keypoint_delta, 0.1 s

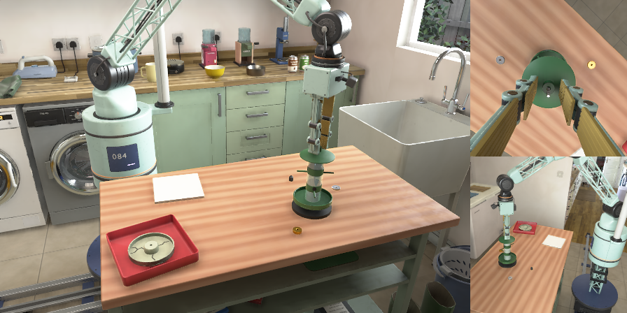R 257 466 1048, 0 100 0, -64 0 -77, 42. Camera 703, 0 44 90, 100 0 0

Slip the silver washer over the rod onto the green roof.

R503462504
